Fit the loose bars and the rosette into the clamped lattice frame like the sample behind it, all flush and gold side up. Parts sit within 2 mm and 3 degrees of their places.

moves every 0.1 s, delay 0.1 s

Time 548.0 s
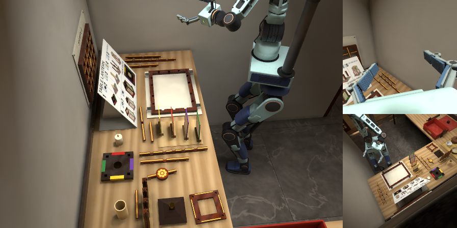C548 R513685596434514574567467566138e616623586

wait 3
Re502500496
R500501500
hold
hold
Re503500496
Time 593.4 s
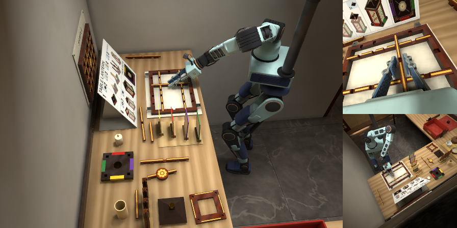C548 R492785566424564491489501599030e574680516

hold
hold
R500492500
R499482501
R495473505500500497500
R488469512500500495500
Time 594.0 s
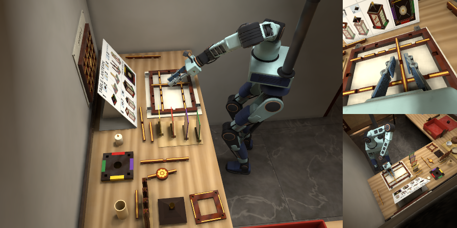C548 R492780566424565491489501599031e575676517

R479470523500501493500
R471474532501501491500e487464545
R467479538501501491500e481475546
R466482542501501492500e478484544
R467485544501501494500e477495538
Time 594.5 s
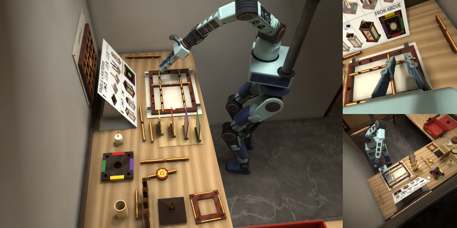C548 R480766580433574493491501600031e570655538

R467487548501501496500e474504533
R471494550500501500500e472513528
R472500553500502504500e469519528
R473506553500502507500e469524529
R474511552500501509500e468529532
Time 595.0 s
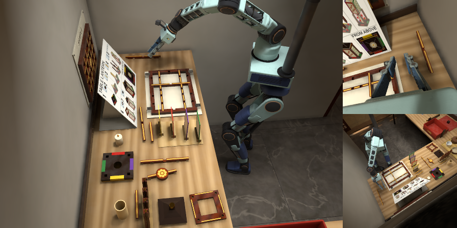C548 R460761610435576496494500600031e555659557

R475518549500501510500e469533532
R477522545500501510500e472536531
R483525533500501508500e478534525
R490526520500501505500e485528517
R495521509e491520508
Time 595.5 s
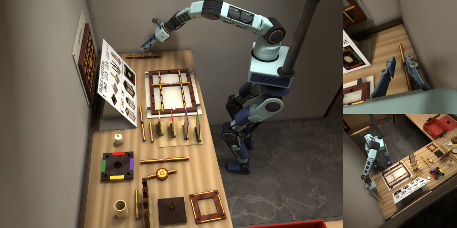C548 R449772634424565496495500600031e540676574

R498514503
R500507499
hold
hold
R500500500
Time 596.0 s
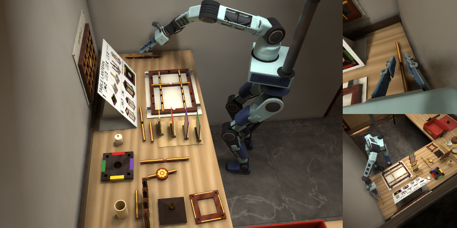C548 R448777635424564497496500600031e538682577

R500501500
R500507499
R500513497
R500515498
R500514499
R500513500
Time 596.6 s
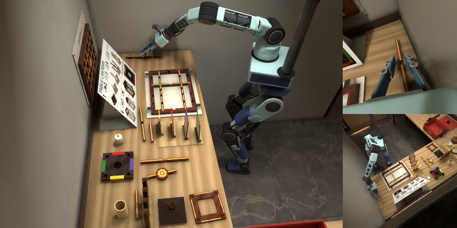C548 R448781634424565497496500600031e537684577

R500510500
R500506500
hold
R500501499500499500500
R501501500500499500470e499504497
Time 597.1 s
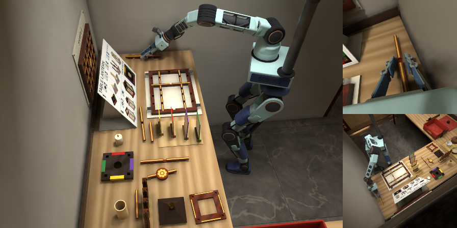C548 R448786634424564497496500600031e536687578

R501501500e499503497
hold
hold
hold
hold
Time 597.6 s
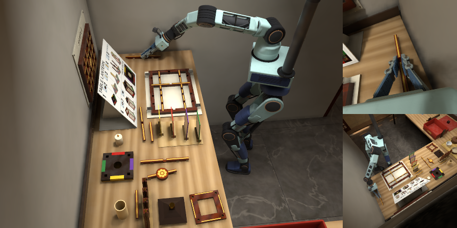C548 R448787634424564496495500600012e535688577

hold
hold
R499492500
R500483499
R504473495
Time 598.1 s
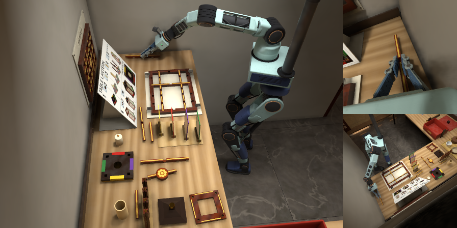C548 R448784634423564496495500600011e536687577

R509468489e512473486
R518470477e516470477
R528475465500499501500e521467470
R533481458500498501500e524469468
R536487455500498500500e526472468
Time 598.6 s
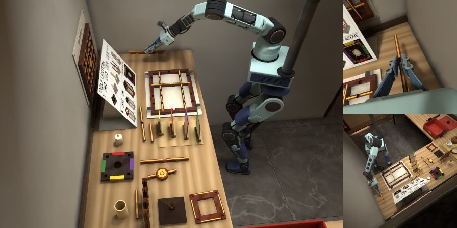C548 R456770624423564496495500600011e543672567

R535494455500498499500e525477470
R536499455500497499500e525482471
R536502454e525486471
R536504454500498500500
R534509457
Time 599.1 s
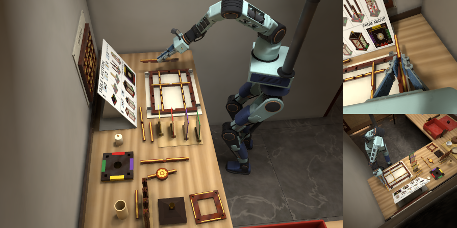C548 R476767599423564493491500600011e558660550

R531513461
R523518471500499499500
R515521482e501518480
R507519492e495519486
R502513498e494513494
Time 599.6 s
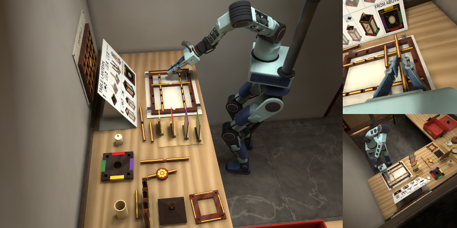C548 R491776580424564492490500599011e565663536

R500506500e496506499
Re498501500
R500500500
hold
R500501500
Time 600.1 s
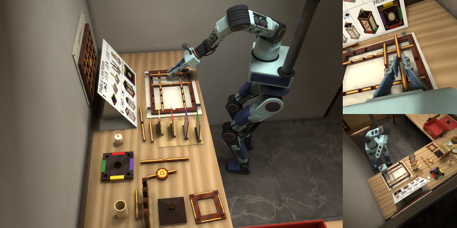C548 R491779580424564492490500599011e563666534

R500504500
R500507501
R499508501500499501500
R499509501
R500508501500500500500
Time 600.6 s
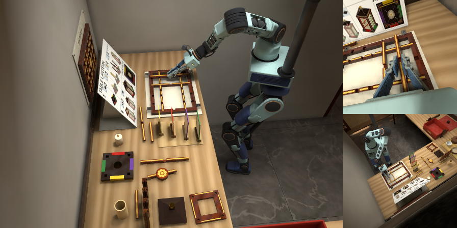C548 R491782581424564491489500599011e561669534

R500506500
R500504500
R498503500
R500503500
R502503500
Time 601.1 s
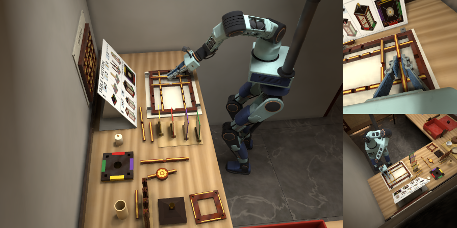C548 R491784581423564491489500599011e559672534

R502504500
R500505500
R500505500
hold
R500503500
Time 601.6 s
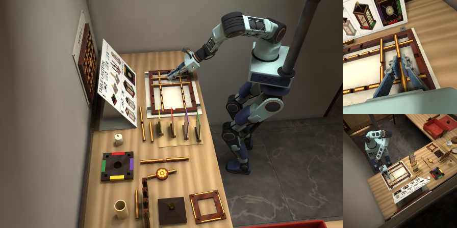C548 R491786581423564491489500599011e559673534

R500501500
hold
hold
R500501500500500499519
hold
hold
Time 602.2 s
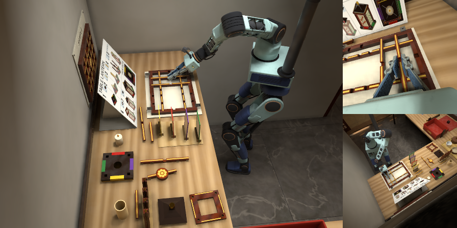C548 R491786581423564491489500599012e559673534

R499500500
hold
hold
hold
hold
R500493500
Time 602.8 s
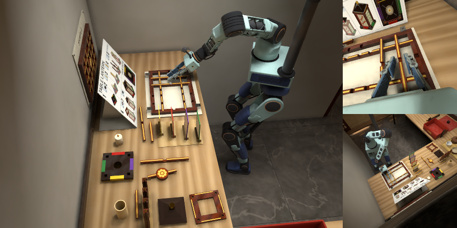C548 R491786581424564491489500599030e559673534

R500484500
R499469498e520470504
R499457495
R498450488
R496448483
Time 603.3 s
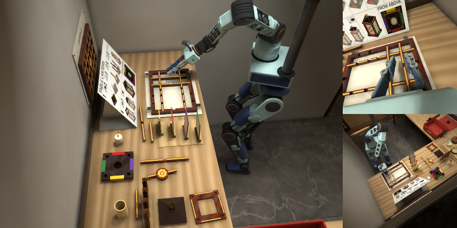C548 R491770579424564491489500599031e567660536

R496451478
R497456478
R498464480
R499472485
R498481490
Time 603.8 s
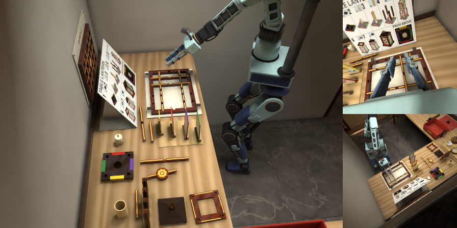C548 R490746569424564492489500599031e592636548

R499489494
R499495497
hold
hold
hold
hold
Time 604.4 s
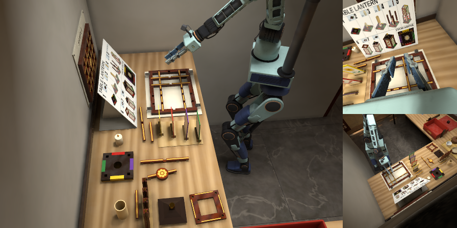C548 R489742566424564492489500599031e598633552

B499503500
B499506500
B498509500
B497512500
B496515500
B496518500
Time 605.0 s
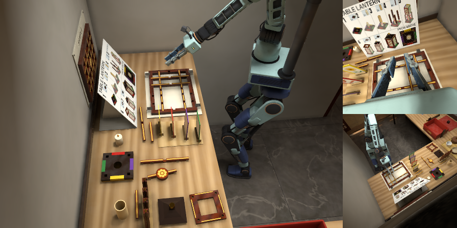C548 R489742563424564491489500599031e598633548

B496520500
B495522500
B494525499
B493527499
B493530500
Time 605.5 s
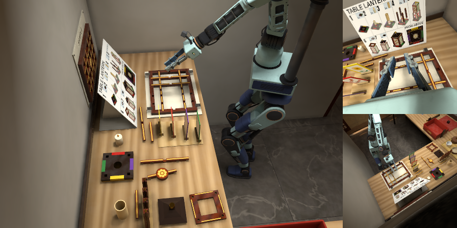C548 R489742551424564492489500599031e598633536

B493532500
B493533500
B492534500
B491536500
B491537499
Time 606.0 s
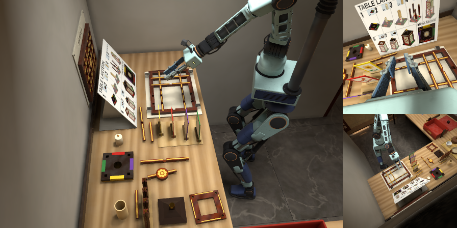C548 R488742533424564492489500599031e597633518

B491538499
B491539500
B491539500
B491539500
B491538499
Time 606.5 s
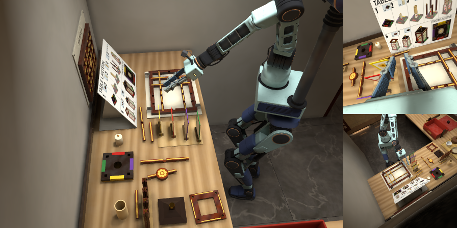C548 R488742513424564492489500599031e597633496

B491538499
B492537500
B492537500
B492536500
B492535500
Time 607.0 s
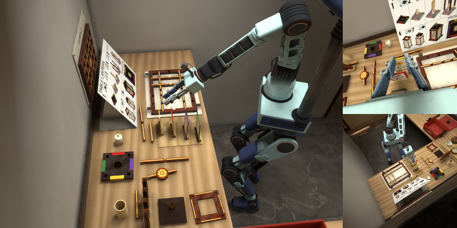C548 R487742490424564492490500599031e596633475

B492533500
B492531499
B493530499
B494527500
B494526500
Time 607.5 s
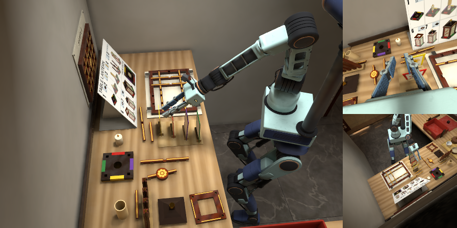C548 R487742471424564492490500599031e596633456

B495523500
B495521500
B496517500
B496515500
B497512500
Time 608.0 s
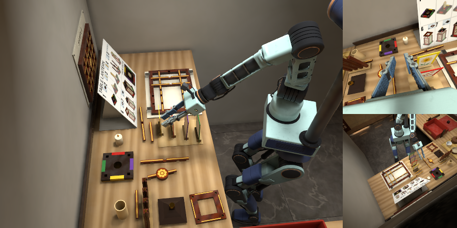C548 R486742459424564492490500599031e595633444

B498509500
B499506500
B499504500
hold
hold
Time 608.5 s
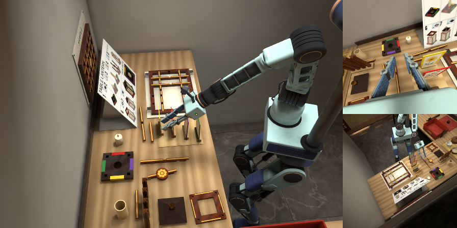C548 R486742454424564492490500599031e595633439

hold
hold
hold
R499506496
R499515491500500501500
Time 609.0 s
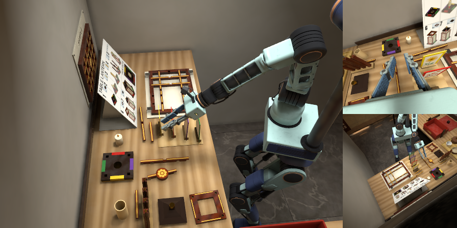C548 R486742454424564492490500599031e595633439

R497528482500500502500
R497538475500500503500e483543441
R498545474501501501500e487555434
R500546477501501499500e492555443
R501540486500500498500e494550458
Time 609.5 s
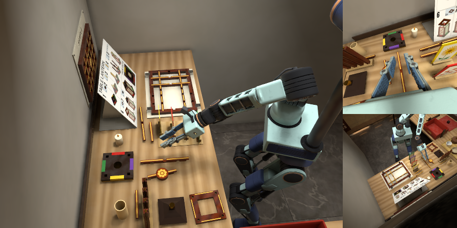C548 R485761442422563493490500600031e588651414

R501533495e493541472
R501524499500500499500e493527485
R500514500e495514493
R501506500
hold
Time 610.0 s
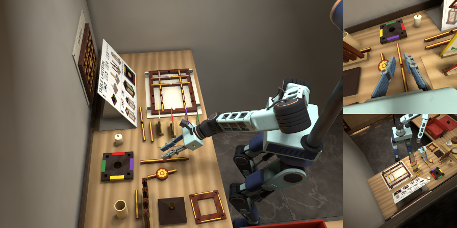C548 R485775439424564492490500600031e584670400

hold
hold
R500509499
R501518498
R500521498
R500520499e499529487
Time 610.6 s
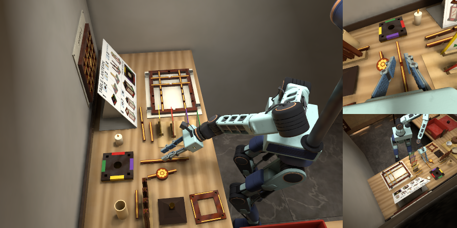C548 R486779439424564493490500600031e583674398

R500515500e504530485
R501510499e505523489
R500506500e502514494
R500504500e502508496
hold
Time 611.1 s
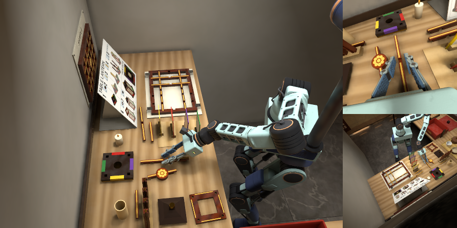C548 R486787438424564492490500600031e584687393

hold
R500499500500500500470
hold
hold
hold
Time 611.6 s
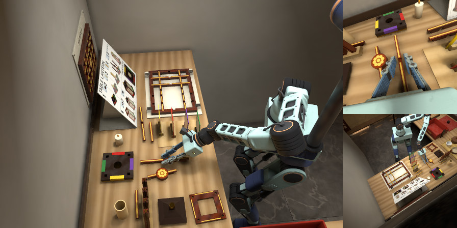C548 R486787438424564493490500600023e584687392

hold
hold
hold
hold
R500493500
R500483500
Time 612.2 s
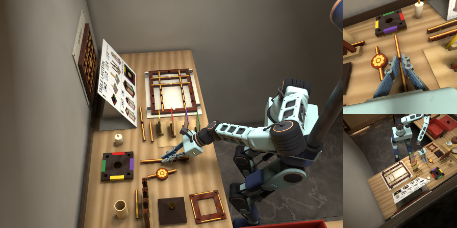C548 R486787438424564493490500600011e584687392

R500467502
R501454505e512453517
R502449512500500499500e511447525
R503449521500500498500e509444533
R504455531500500498500
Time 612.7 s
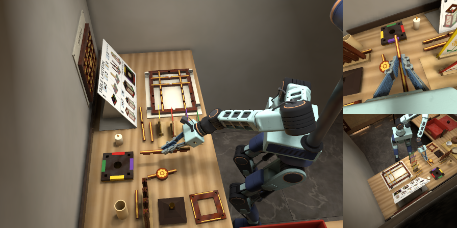C548 R486767441424565493490500600011e589667400

R506461540500500498500
R507468546500500498500
R508473551500500498500e496470541
R510478551e494478537
R511482552500500499500e492482535
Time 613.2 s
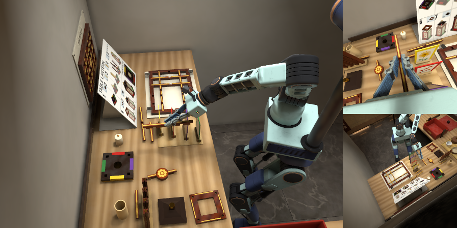C548 R490747464427568493490500600011e589643423

R511487555500500500500e486489532
R510493557e477496531
R507502555500500501500e467504529
R505510554500500502500e457512529
R503518553e450521531
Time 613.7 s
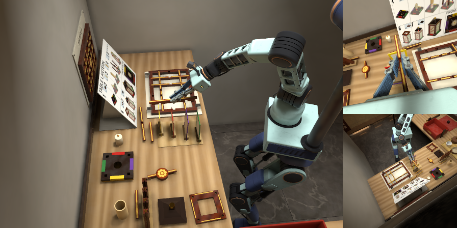C548 R496742495427568492489500599011e579638441

R501525552500501502500e447528535
R500533547500501502500e448535538
R500539542500501502500e453540539
R500544533e460542535
R501545524e468540529
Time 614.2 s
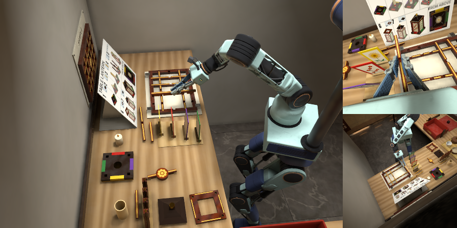C548 R496757521424565491489501599011e551655461

R501540514e476535520
R501533507e483528512
R500522502
R500514500
hold
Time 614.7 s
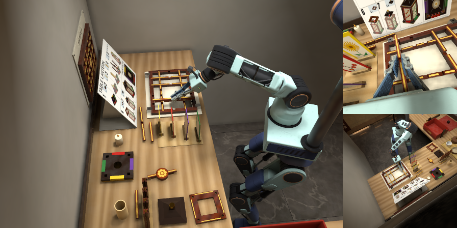C548 R496777528424564492489500599011e539672472

R501501500
hold
hold
R499502502
R498503504
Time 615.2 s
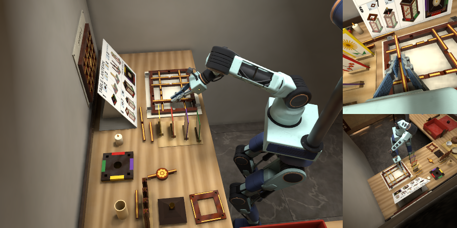C548 R496778528424565492490500599011e538673472

R499504503500500501500
R500504501
R500507500
R500508500
R500508500
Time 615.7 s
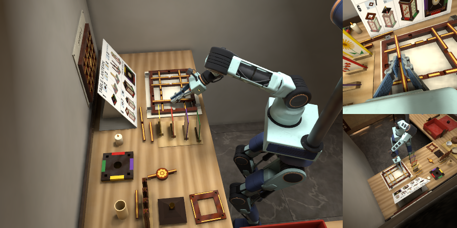C548 R496781529424564492490500599011e537676474

R500506499
R498504499
R498503500
R500502500
R502503501
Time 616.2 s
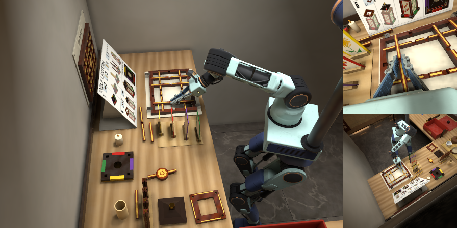C548 R495784529423564492489500599011e536678475

R502504501
R500504500
R500505500e498505498
R499505500e498506497
R499504500500500499500
